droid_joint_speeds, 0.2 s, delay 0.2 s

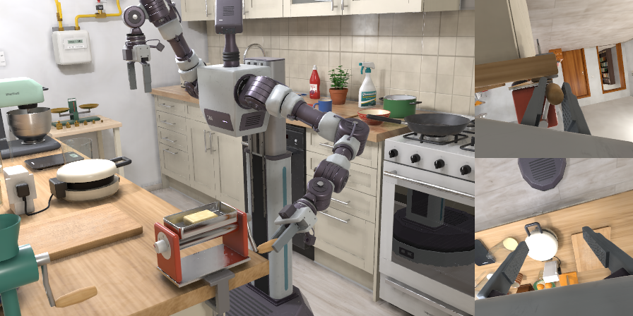R joints 150 -6 -119 75 -78 67 162, 445 25 370, 0 0 -100, 0 100 0, 104. L joints 131 118 -142 88 -11 5 43, 437 685 17, 91 16 -39, 1 92 39, 26. Torso joints 701. Camera 1142 1564 582, -55 -79 -27, -81 58 -4

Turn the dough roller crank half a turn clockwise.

[0.00, 0.01, 0.01, 0.01, 0.00, 0.00, 0.00, 0.00, -0.03, -0.01, -0.07, 0.01, 0.35, -0.16, -0.62, 0.84, 0.000]
